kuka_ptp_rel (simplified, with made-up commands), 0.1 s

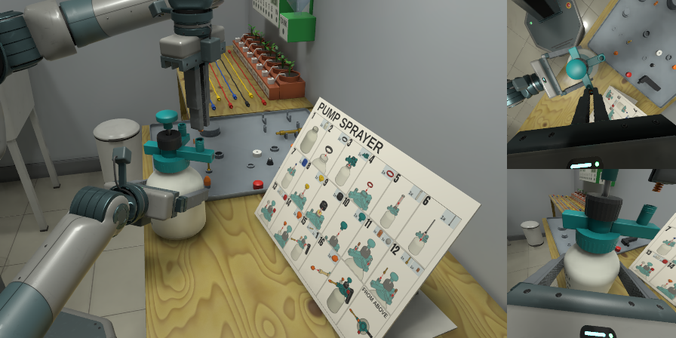R joints 56 23 -77 118 -118 38 -1, 456 188 93, 1 91 -42, 100 -2 0, 117. L joints 104 42 -83 115 106 -101 -118, 521 194 258, 0 1 -100, 21 98 1, 9. Torso joints 630. Base. Camera 836 -485 593, -25 82 -51, 96 29 0

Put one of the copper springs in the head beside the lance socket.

R: GRIP(107.5)
L: GRIP(7.9)
